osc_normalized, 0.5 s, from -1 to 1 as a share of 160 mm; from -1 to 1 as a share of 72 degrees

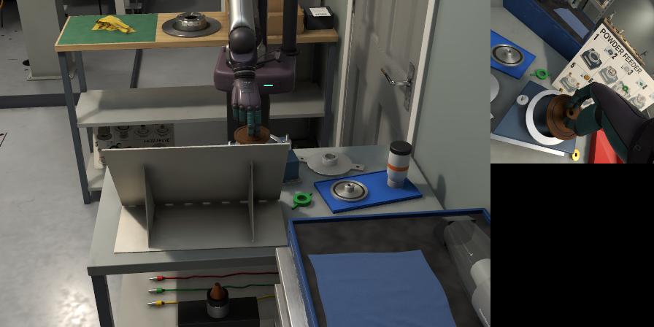R 628 66 151, 0 0 -100, 98 18 0, 17, tips 15 30 124, 24 62 125, 6 63 125, -10 41 57, -21 40 52. Base. Camera 2093 168 958, -84 -7 -53, -8 100 0

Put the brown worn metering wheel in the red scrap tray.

[0.138, -0.725, 0.076, -0.001, 0.000, 0.021, 0.95, 0.000, 0.000, 0.000, 0.000, 0.000, 0.000, 0.000, 0.000, 0.000, 0.003, 0.008, -0.007, -0.003, 0.006, -0.005, 0.000, 0.000, 0.000]
